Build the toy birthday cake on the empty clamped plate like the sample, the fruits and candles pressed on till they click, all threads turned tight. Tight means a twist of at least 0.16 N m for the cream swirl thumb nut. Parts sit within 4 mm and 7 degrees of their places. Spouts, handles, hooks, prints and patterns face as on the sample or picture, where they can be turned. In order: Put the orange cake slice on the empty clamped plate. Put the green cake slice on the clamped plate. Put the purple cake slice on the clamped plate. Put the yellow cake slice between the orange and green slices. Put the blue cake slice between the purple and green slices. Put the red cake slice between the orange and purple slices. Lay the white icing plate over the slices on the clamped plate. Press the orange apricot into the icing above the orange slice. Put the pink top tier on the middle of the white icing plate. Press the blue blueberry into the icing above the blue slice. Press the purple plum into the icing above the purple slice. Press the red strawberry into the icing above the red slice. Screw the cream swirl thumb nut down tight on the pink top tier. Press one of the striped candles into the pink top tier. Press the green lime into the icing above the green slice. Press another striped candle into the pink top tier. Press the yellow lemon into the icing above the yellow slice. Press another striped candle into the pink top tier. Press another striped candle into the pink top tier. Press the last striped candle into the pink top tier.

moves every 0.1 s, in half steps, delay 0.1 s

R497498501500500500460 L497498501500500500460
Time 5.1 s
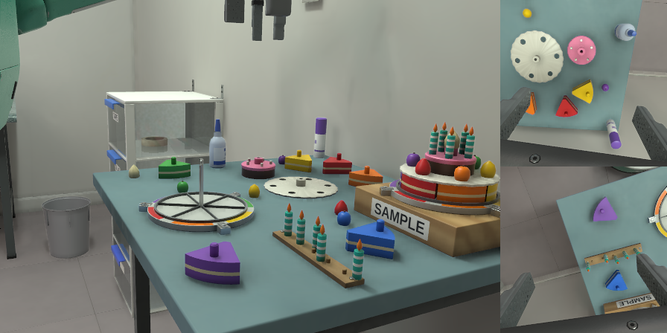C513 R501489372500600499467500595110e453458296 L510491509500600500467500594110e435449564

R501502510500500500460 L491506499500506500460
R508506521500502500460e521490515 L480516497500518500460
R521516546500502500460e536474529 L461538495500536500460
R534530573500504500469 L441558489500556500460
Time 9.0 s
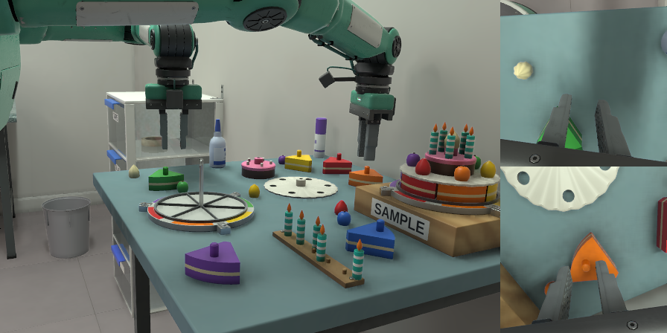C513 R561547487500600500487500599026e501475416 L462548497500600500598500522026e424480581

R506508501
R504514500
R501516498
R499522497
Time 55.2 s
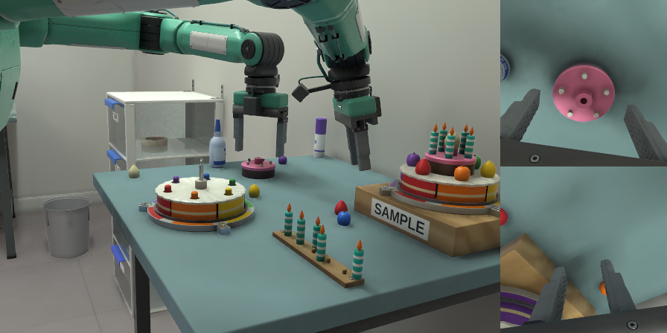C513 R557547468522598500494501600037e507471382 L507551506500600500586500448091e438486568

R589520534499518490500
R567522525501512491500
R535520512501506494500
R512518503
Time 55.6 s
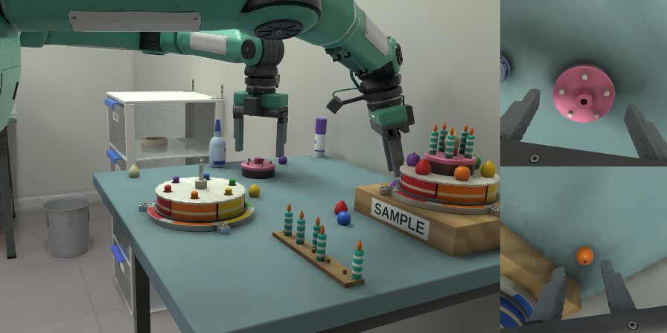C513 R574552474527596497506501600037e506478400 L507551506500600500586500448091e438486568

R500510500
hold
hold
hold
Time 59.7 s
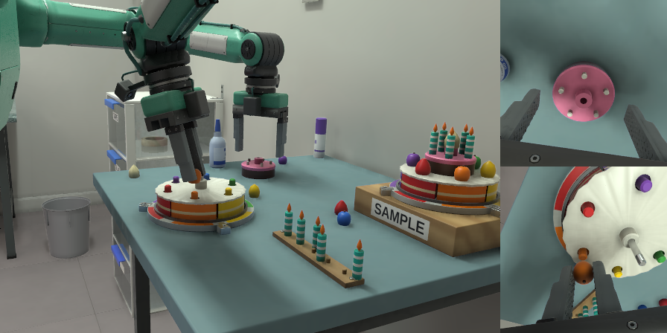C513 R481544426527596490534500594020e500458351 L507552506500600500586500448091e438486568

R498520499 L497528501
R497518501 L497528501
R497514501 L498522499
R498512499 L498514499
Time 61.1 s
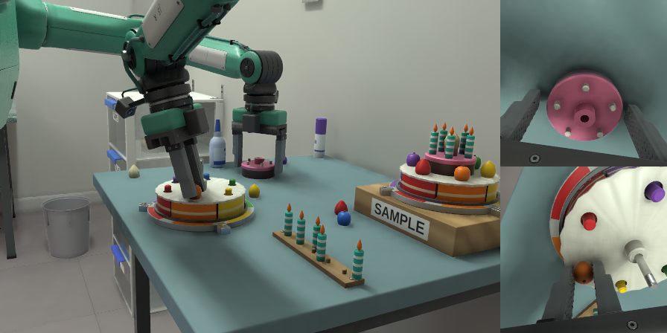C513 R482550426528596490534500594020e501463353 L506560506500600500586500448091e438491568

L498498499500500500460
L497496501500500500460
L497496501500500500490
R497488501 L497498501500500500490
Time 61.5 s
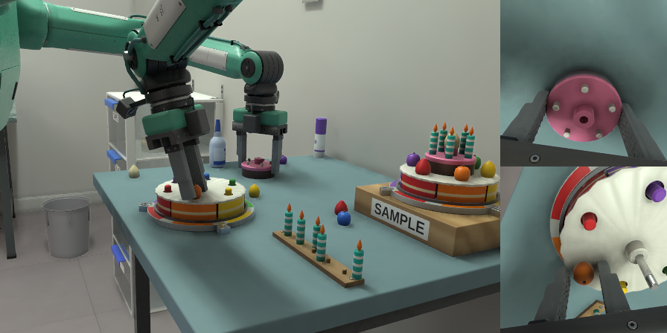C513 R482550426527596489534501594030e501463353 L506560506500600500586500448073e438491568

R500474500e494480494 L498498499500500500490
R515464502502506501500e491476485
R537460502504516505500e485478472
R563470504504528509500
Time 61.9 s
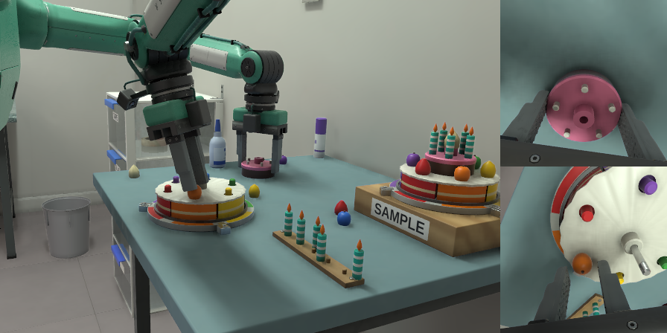C513 R483546426526596490536500593030e500459351 L506560506500600500586500448073e438490568

R588490506505538510500
R603508508507544511500
R607516510509546512500
R607520510510544511507e506526501 L496492495
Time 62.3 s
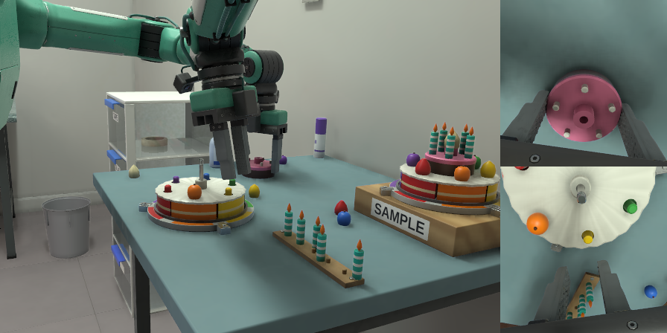C513 R500543427516598488558500581030e498460345 L507560506500600500586500448073e438491568

R607520510511544509500e508522510 L493480489500498500500
R604522511512544507500 L485464467500492500500
R603522512513544506500 L473450434500484500500
R592524511511538505500 L464446407500478500500
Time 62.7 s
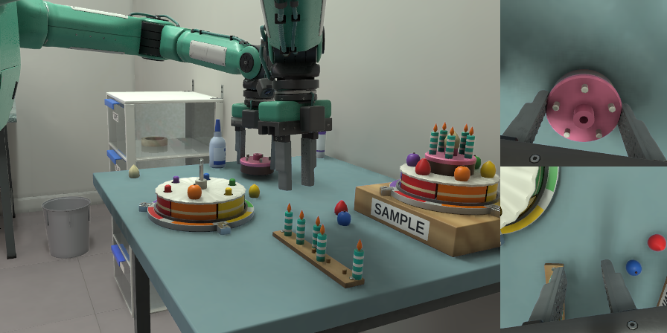C513 R523548429505600492581501558037e499466346 L505557503500600500587500450073e439489567

R573522508510530504500 L459444392500476500500e539472456
R545520507506520501500e509518520 L456446390500476500500
R520518503 L454446389500474500500
R503508502 L455448387500474500500
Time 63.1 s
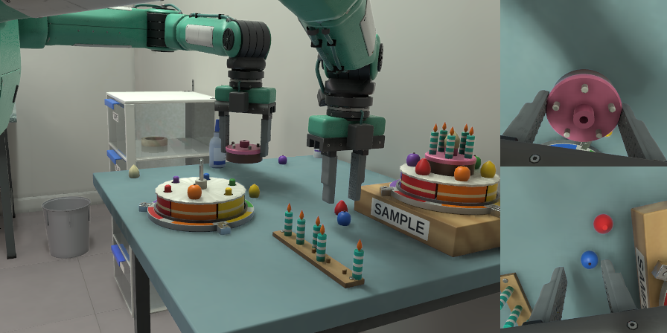C513 R539553431500600498592501539037e501472350 L498546482500600500594500466073e446483559

R497508501 L455454387499474502500
L457454388497474501500
L457460388498474499500
L460472402500476500500
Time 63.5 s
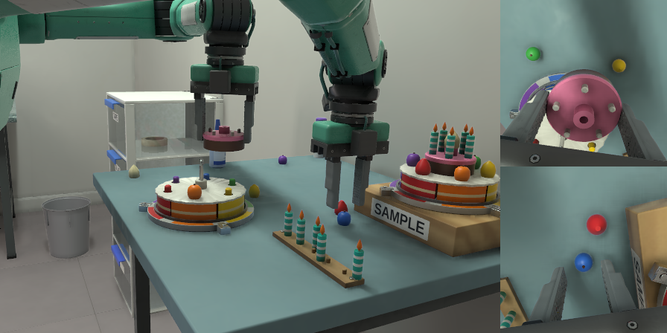C513 R540555431500600499593500538037e502472350 L489535458500600500599500484073e455478545

L466488422500480500500
L479504451500488500500
R496498502 L489514476
L496514495497498501500
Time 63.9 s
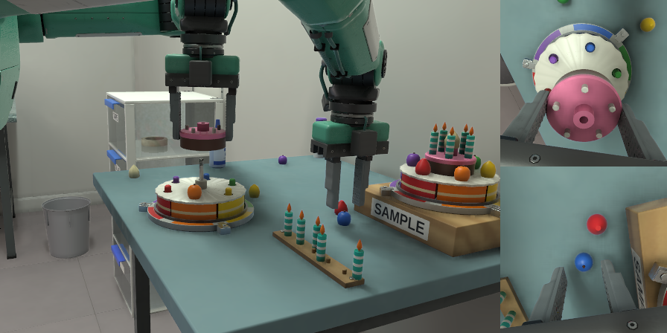C513 R540555431500600499592500538037e502472351 L482533441500600500600500498073e461476531

hold
hold
hold
R497510501 L497508501
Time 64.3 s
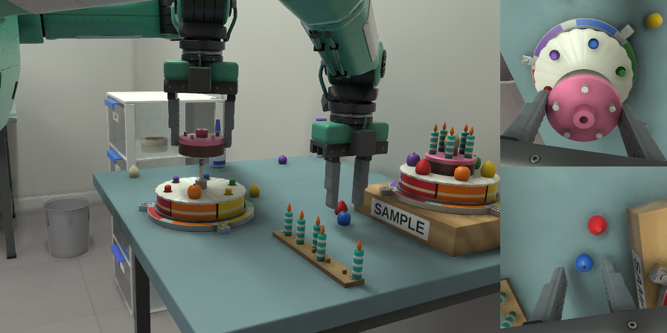C513 R539555431500600499592500538037e502472351 L482535440499600499600501499073e461478531

R497522501 L496518502501500498500
R497528501 L496522502
R499524502 L497522501
R497518501 L497520501
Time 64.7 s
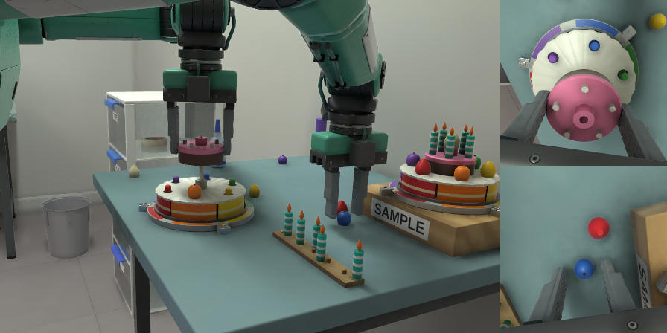C513 R540559431500600499592500538037e502474351 L481538440500600500600500499073e461479531

R497510501 L499518502
L499518502
L497520501
R499498502 L497520501
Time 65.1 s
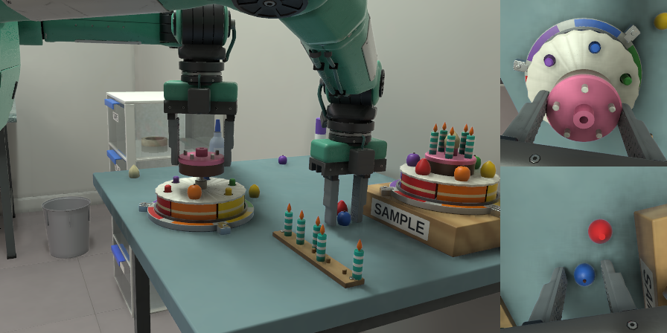C513 R539562431500600499592500538037e502475351 L482543440500600500600500499073e461482531

L497518501
L497516501
L497516501
L497514501
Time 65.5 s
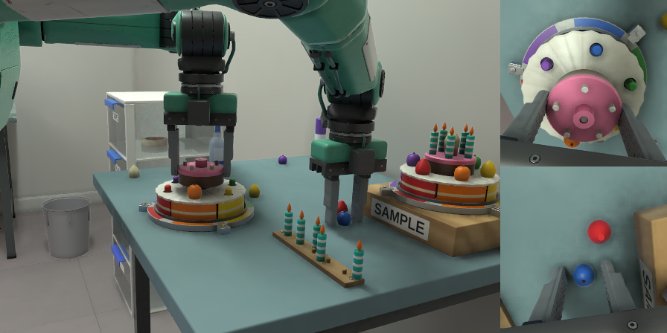C513 R540562431500600499592500538037e503475352 L481547440500600500600500499073e461485530

L497510501
L497504501
hold
hold
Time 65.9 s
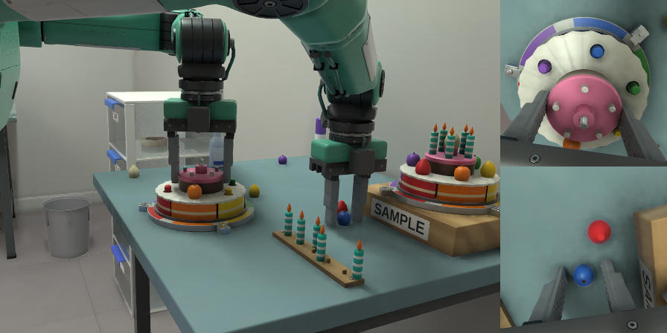C513 R540562431500600499592500538037e503475352 L481549440500600500600500499073e461486530

R497498501500500500462 L497498501500500500510
hold
hold
hold
L499490502
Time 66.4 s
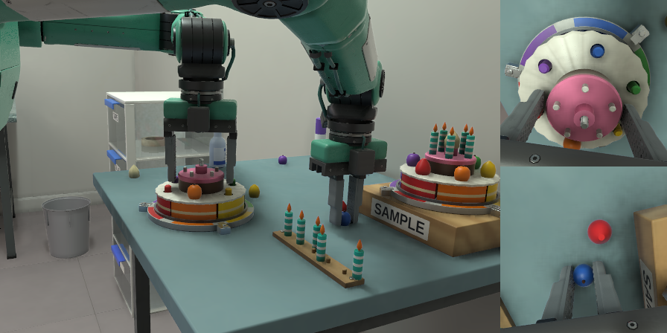C513 R540562431500600499592500538020e503475352 L481549440500600500600500499083e461486530

L499474502e500482504
L500458507
L502450515500498500500
L513456539500494500500
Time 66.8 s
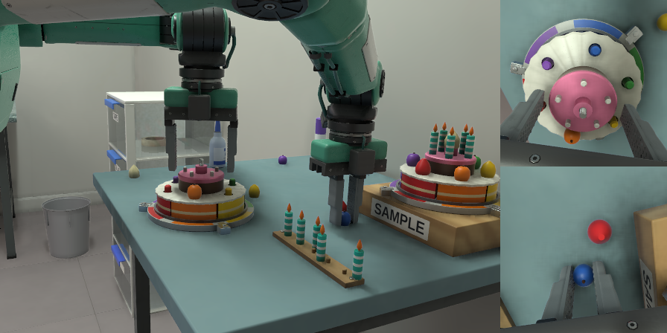C513 R540562431500600499592500538020e502476351 L482543441500600500600500499083e461483531

L528474572500488500500
L541490601500484500500
L546502616500482500500e462498580
R496490502 L548510620500482500500
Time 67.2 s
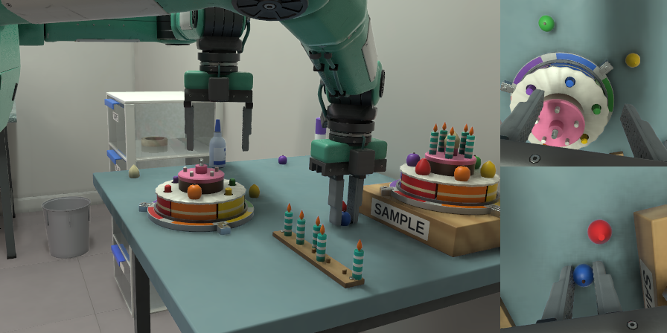C513 R540562431500600499592500538020e502476351 L489539457500600500600500508083e457480541

R493478500 L548514620500480500500
R476460509501504498500 L546516618500480500460
R450446520500510500500 L548516620501482498460
R423440530500514500500 L548518620501482498463
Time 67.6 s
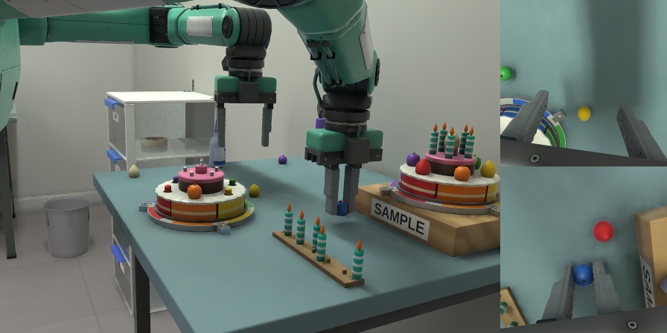C513 R537556432501600499593499536020e502473350 L500542482500600499598501522064e448482557

R406444538500516500500e498462511 L546520618500480500500e466508540
R396452541500518500500 L548520620500480500500e473504532
R391458543499518502500 L549520618501482498500
R391462543499518502500 L547522617501482498500
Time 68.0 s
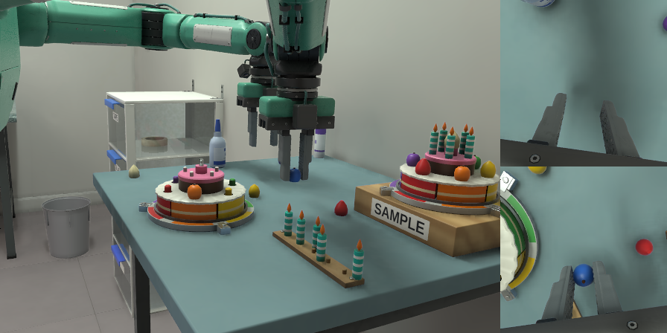C513 R517546440501600499597499524020e501466351 L510547507500600499593501536038e440483566

R393466544500520500500 L547522614501482498500
R391474543502520501500e507472549 L541522604501482498500
R394482542502518501500e508476555 L533522584502486501500
R411498534501516503500 L523520554503492499500
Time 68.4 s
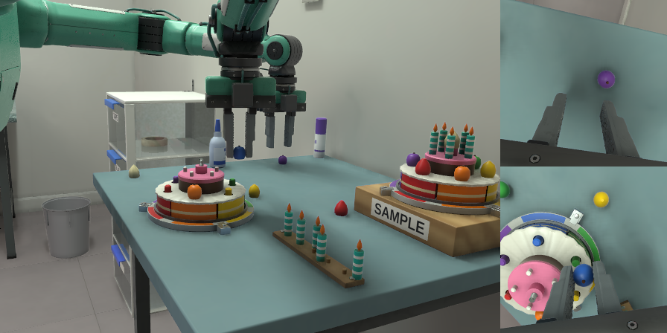C513 R495539449501600499599499511020e502460359 L520552530500600500588500547038e436486570

R437516522499512502500 L511518524501496498500
R465524511 L501512506
R483524504 L498504499
R494514501
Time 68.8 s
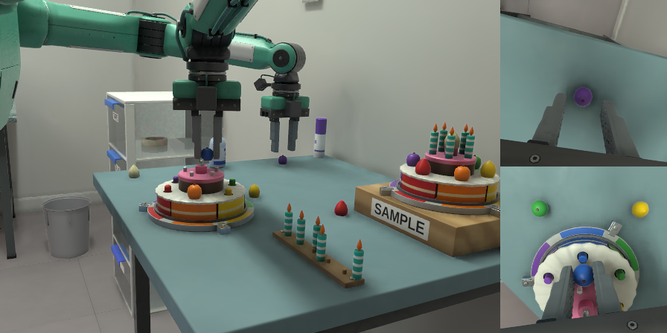C513 R483543454501600499600499504020e504459368 L522556535500600500587500550038e436488570

hold
R500500500
hold
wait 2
R498506499 L498510499
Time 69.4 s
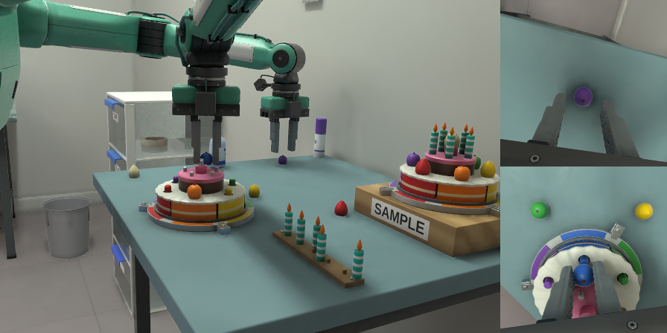C513 R483544454501600499600499504020e504461369 L522556535500600500587500550038e436488570

R498514499 L498522499
R498520499 L498530499
R498520499 L498526499
R498518499 L497518498
